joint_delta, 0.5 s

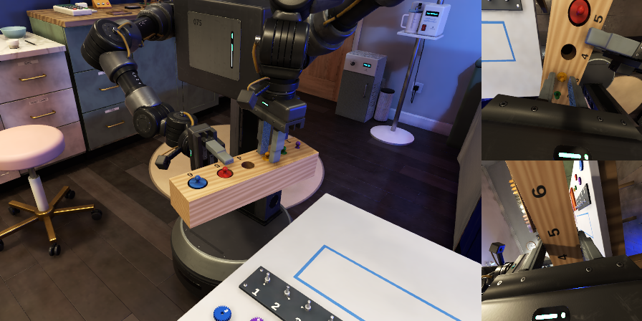R joints 91 -21 -130 81 34 -29 -167, 454 360 111, 26 96 -4, -7 -3 -100, 61. L joints -22 128 25 127 -63 28 136, 388 410 155, -1 -6 -100, -23 -97 6, 26. Torso joints 554. Camera 876 751 482, -66 -56 -51, -66 75 3

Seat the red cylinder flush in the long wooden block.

R497500500500510499497489 L399601547346529554465500
